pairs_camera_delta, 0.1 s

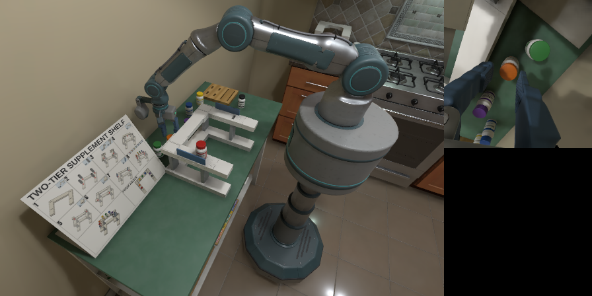R -261 -70 1089, -3 69 72, -98 -15 10, 45. Base. Camera 844, 4 -69 -72

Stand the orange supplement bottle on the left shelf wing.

position x=-1 y=+13 z=+14 rotation rx=+0.1 ry=-0.3 rz=+0.3 | base forward=+0 left=+0 turn_left=+0.0
